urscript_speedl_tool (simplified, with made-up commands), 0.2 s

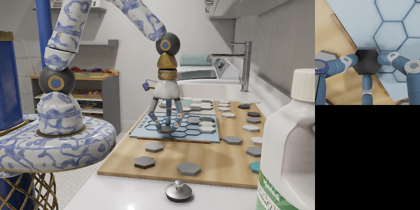R 31 266 809, 0 100 0, 94 0 35, 36, tips 0 -26 146, 23 13 146, -23 13 146. Base. Camera 328, 0 24 97, 100 0 0

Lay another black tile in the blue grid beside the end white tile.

speedl(in_tool([0.014, 0.216, -0.003, 0.00, -0.02, 0.04]), a=5)
rq_move(216)
set_thumb([0.000, 0.000, 0.000])
set_index([0.000, 0.000, 0.000])
set_middle([0.000, 0.000, 0.000])
set_base([0.000, 0.000, 0.00])
